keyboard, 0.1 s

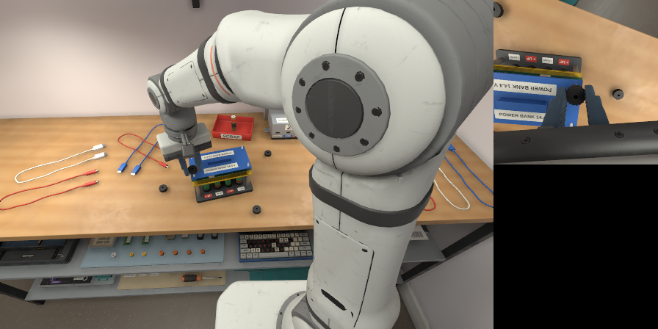R -143 448 390, -1 100 1, -90 0 -44, 23. Base. Camera 582, 0 74 67, 100 0 0

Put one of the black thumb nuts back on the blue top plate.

> f3 x4
